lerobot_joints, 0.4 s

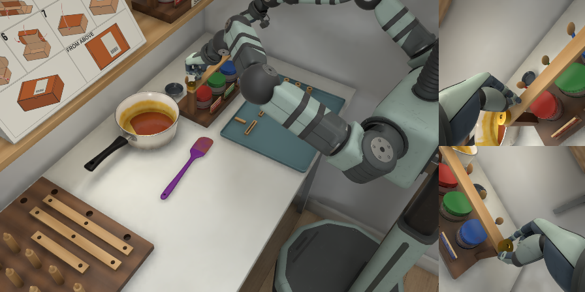R joints 123 1 25 58 12 -31 -29, 687 -73 147, -1 0 -100, 90 43 -1, 13, tips 12 20 105, 13 55 106, 6 37 58, -8 34 53. L joints 116 21 67 71 66 5 -31, 651 167 145, 1 0 -100, -99 -16 -1, 0, tips 7 -42 102, 15 -36 103, 5 -36 62, -8 -34 55. Torso joints 696. Base. Camera -48 888 971, 42 -50 -76, -74 -67 3
{"right_j1.pos": 123.1, "right_j2.pos": 1.5, "right_j3.pos": 25.1, "right_j4.pos": 57.8, "right_j5.pos": 11.5, "right_j6.pos": -31.4, "right_j7.pos": -28.7, "right_grip.pos": 16, "right_thumb_x.pos": 11.8, "right_thumb_y.pos": 20.4, "right_thumb_z.pos": 105.1, "right_index_x.pos": 12.6, "right_index_y.pos": 55.2, "right_index_z.pos": 105.8, "right_middle_x.pos": 5.8, "right_middle_y.pos": 37.0, "right_middle_z.pos": 58.4, "right_ring_x.pos": -8.4, "right_ring_y.pos": 34.0, "right_ring_z.pos": 53.4, "left_j1.pos": 115.8, "left_j2.pos": 21.4, "left_j3.pos": 67.4, "left_j4.pos": 71.1, "left_j5.pos": 65.9, "left_j6.pos": 5.4, "left_j7.pos": -30.8, "left_grip.pos": 0, "left_thumb_x.pos": 6.9, "left_thumb_y.pos": -42.4, "left_thumb_z.pos": 101.7, "left_index_x.pos": 15.3, "left_index_y.pos": -36.0, "left_index_z.pos": 103.1, "left_middle_x.pos": 5.4, "left_middle_y.pos": -36.4, "left_middle_z.pos": 61.6, "left_ring_x.pos": -8.3, "left_ring_y.pos": -33.7, "left_ring_z.pos": 55.3, "t1.pos": 696.5, "forward.pos": 0.0, "left.pos": 0.0, "turn_left.pos": 0.0}

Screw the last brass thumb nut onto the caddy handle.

{"right_j1.pos": 122.9, "right_j2.pos": 1.3, "right_j3.pos": 25.1, "right_j4.pos": 57.5, "right_j5.pos": 11.6, "right_j6.pos": -31.6, "right_j7.pos": -28.6, "right_grip.pos": 24, "right_thumb_x.pos": 12.8, "right_thumb_y.pos": 16.4, "right_thumb_z.pos": 105.1, "right_index_x.pos": 12.6, "right_index_y.pos": 60.2, "right_index_z.pos": 105.8, "right_middle_x.pos": 5.8, "right_middle_y.pos": 37.0, "right_middle_z.pos": 59.5, "right_ring_x.pos": -8.3, "right_ring_y.pos": 34.0, "right_ring_z.pos": 54.0, "left_j1.pos": 115.4, "left_j2.pos": 21.4, "left_j3.pos": 67.2, "left_j4.pos": 71.1, "left_j5.pos": 65.8, "left_j6.pos": 5.4, "left_j7.pos": -30.8, "left_grip.pos": 0, "left_thumb_x.pos": 12.6, "left_thumb_y.pos": -36.6, "left_thumb_z.pos": 104.4, "left_index_x.pos": 14.2, "left_index_y.pos": -41.4, "left_index_z.pos": 105.5, "left_middle_x.pos": 5.4, "left_middle_y.pos": -36.1, "left_middle_z.pos": 61.5, "left_ring_x.pos": -8.3, "left_ring_y.pos": -33.7, "left_ring_z.pos": 55.4, "t1.pos": 696.2, "forward.pos": 0.0, "left.pos": 0.0, "turn_left.pos": 0.0}
